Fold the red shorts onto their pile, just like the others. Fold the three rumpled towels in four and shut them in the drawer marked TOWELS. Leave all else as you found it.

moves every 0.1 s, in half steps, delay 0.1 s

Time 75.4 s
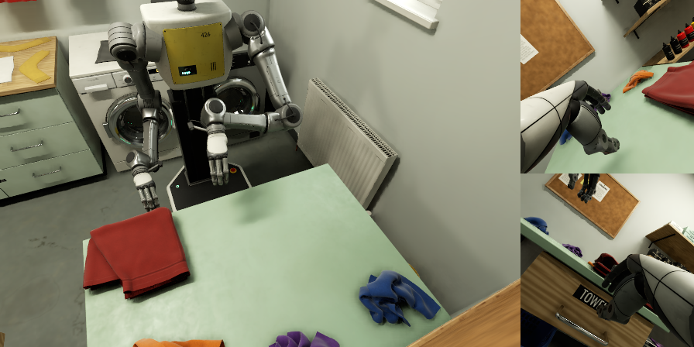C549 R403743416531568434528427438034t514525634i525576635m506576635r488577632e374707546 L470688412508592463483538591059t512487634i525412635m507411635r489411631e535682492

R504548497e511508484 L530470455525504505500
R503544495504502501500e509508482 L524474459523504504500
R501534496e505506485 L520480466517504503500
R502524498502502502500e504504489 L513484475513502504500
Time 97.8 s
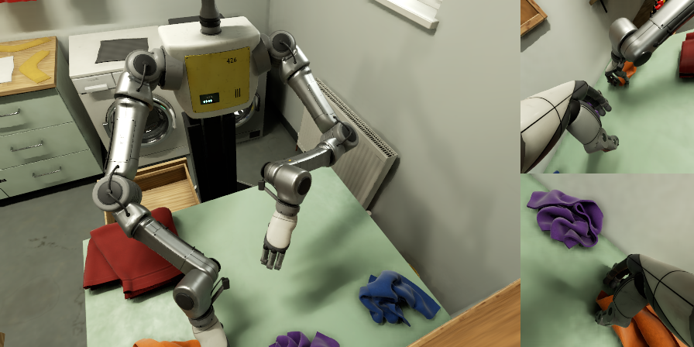C549 R481732291500600500548500412055t513515634i525586636m507587635r489587631e405664374 L515693346500600500529500596050t513482634i524416635m507417636r489416631e574663440

hold
Rt501504500i500496500m500497500r500496500
Rt501506500i500495500m500495500r500495500
Rr500495500
Ri500495500m500495500r500495500
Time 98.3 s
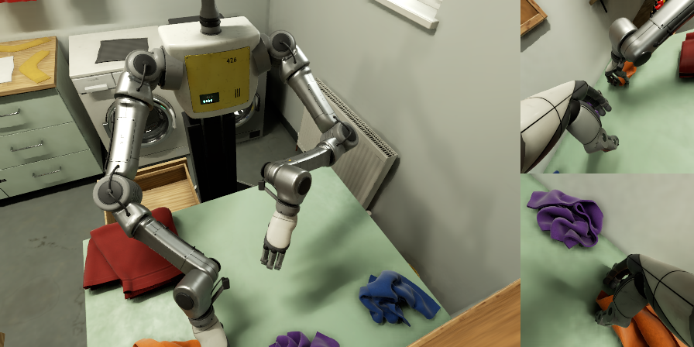C549 R481732291500600500548500412055t513515634i525586636m507586635r489585631e405664374 L515693346500600500529500596050t513482634i524416635m507417636r489416631e574663440

Rt501505500i500495500m500495500r500495500
Rt501505500i500495500m500495500r500495500
Rt501505500i500494500m500495500r500495500
Rt501506500i500494500m500495500r500495500
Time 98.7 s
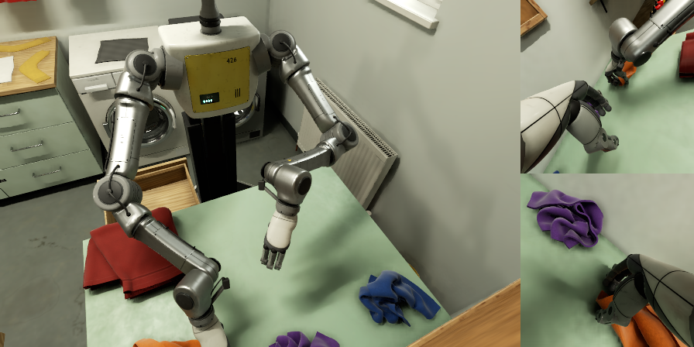C549 R481732291500600500548500412046t513517634i525581636m507578635r489578631e405664374 L515693346500600500529500596050t513482634i524416635m507417636r489416631e574663440

Ri500494500m500495500r500495500
Rt501506500i500494500m500495500r500495500
Rt501507499i499493499m500495500r500495500
Rt501507499i499493499m500495500r500495500
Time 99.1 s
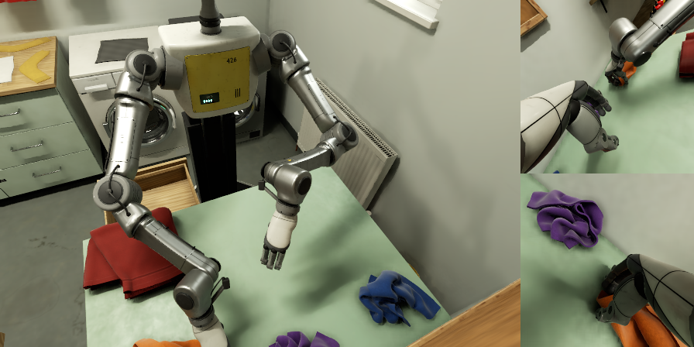C549 R481732291500600500548500412038t513520635i525576636m507572635r489572631e405664374 L515693346500600500529500596050t513482634i524416635m507417636r489416631e574663440

Rt501507500i500493500m500495500r500495500
Rm500495500r500495500
Rt501506500i500496500m500495500r500494500
Rt501508500i500494500m500495500r500494500
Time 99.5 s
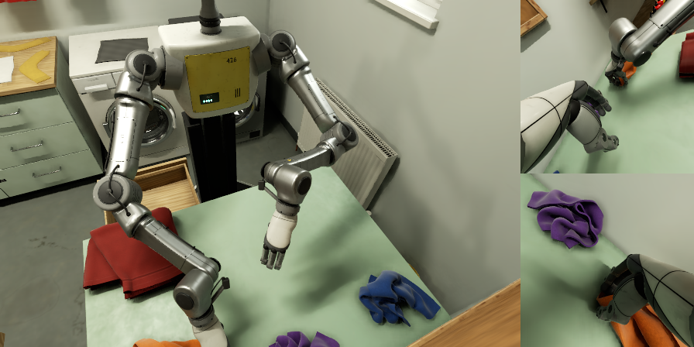C549 R481732291500600500548500412028t514523635i525569636m507566635r489566632e406664374 L515693346500600500529500596050t513482634i524416635m507417636r489416631e574663439

Rt502509500i500494500m500495500r500494500
Ri500495500m500495500r500494500
Rt502511499i500494500m500495500r500494500
Rt502512499i500494500m500494500r500494500
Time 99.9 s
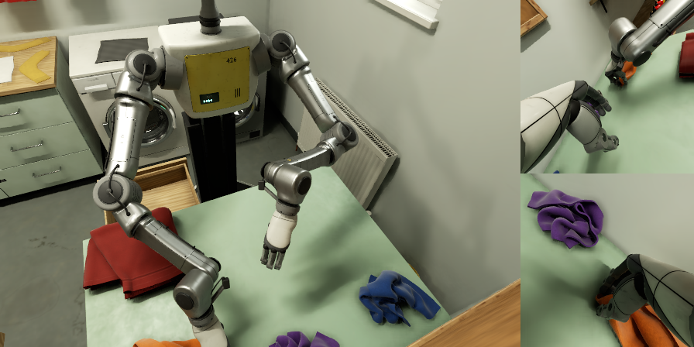C549 R481732292500600500548501412022t514524635i525563636m507561635r489560632e406664374 L515693346500600500529500596050t513482634i524416635m507417636r489416631e574663439

Rt502513499i500494500m500494500r500495500
Rt502512499i500493499m500494499
Rt502513498i499493498m500495499
Rt502512498
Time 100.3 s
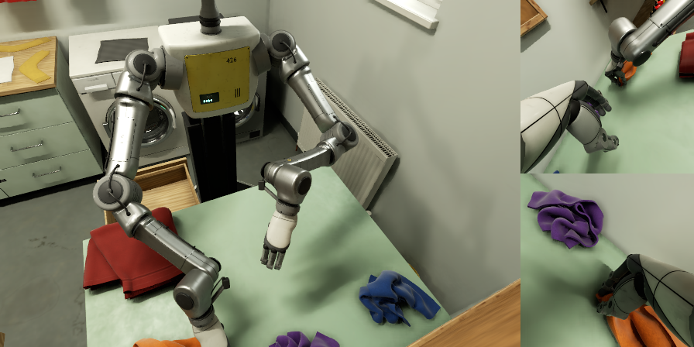C549 R481732292499600500548501412008t515531636i525556636m507555636r489552632e406664374 L515693346500600500529500596050t513482634i524416635m507417636r489416631e574663439

Rt502512499
hold
Rt502514496i499497499m499496498
Rt504531489i497487495m499491496
